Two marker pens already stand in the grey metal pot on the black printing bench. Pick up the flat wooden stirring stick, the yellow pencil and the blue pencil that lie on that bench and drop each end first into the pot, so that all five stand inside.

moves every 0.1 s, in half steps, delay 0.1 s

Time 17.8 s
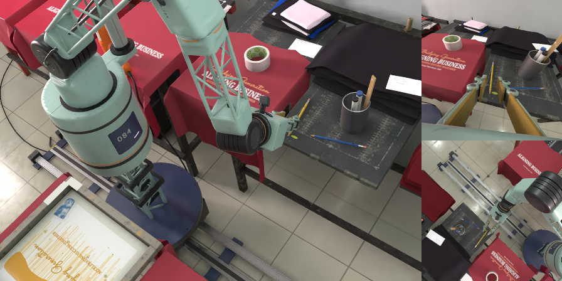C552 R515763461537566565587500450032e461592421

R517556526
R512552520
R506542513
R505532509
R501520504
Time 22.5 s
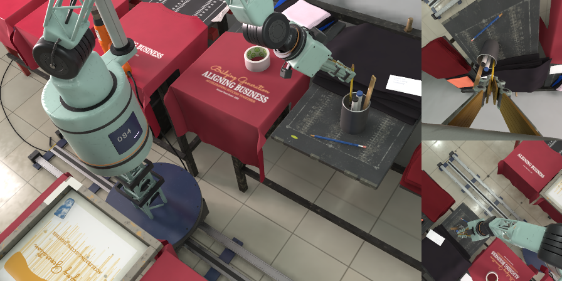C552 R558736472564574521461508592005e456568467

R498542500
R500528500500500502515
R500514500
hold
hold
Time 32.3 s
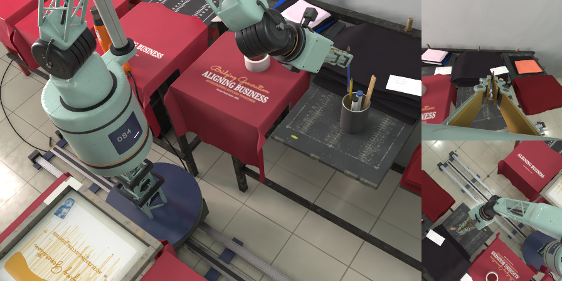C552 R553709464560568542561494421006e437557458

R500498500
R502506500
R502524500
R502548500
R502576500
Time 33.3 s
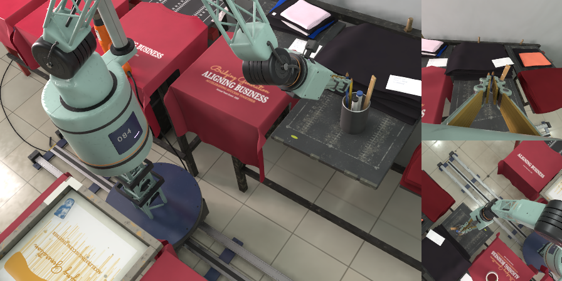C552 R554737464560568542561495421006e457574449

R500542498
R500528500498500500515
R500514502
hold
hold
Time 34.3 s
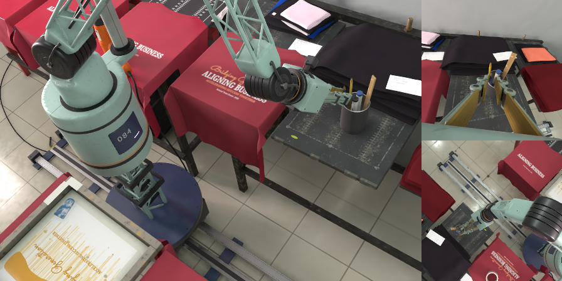C552 R553743463561568541561494421021e458575447

R459432473502500502539
R453422470
R452418466500498500540
R455424470500498500540
R461434475502498502538
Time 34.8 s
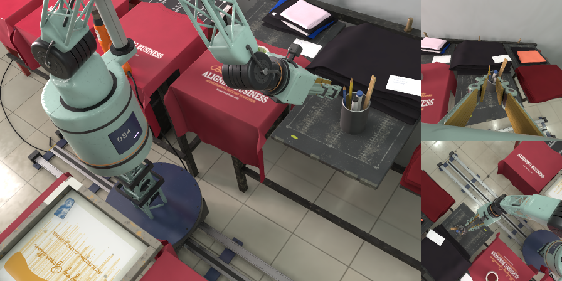C552 R541723455561568541560493421040e438560448

R474450481
R484468486
R493486495
hold
R502502500500500500500
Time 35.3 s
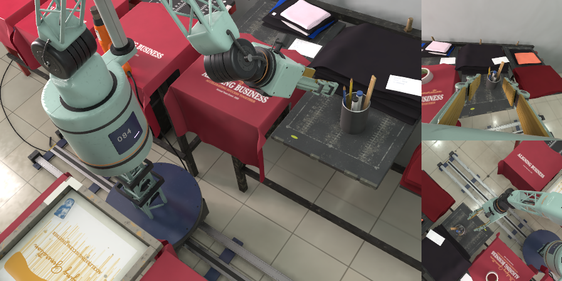C552 R535714452560568542561495421071e431556449

hold
R500500500
hold
hold
hold
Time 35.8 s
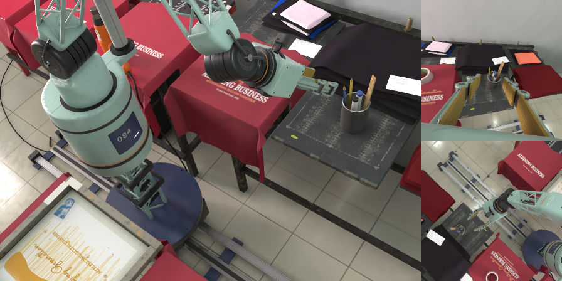C552 R536714451560568542561495421071e431556449

hold
hold
hold
hold
hold
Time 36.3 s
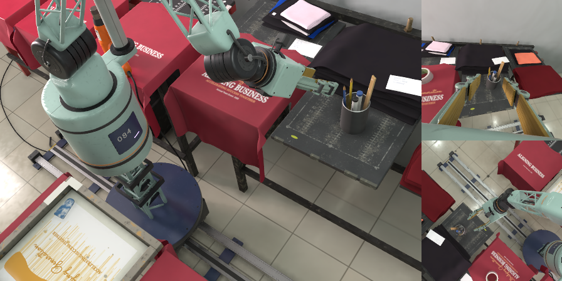C552 R536714451560568542561495421071e431556449

done
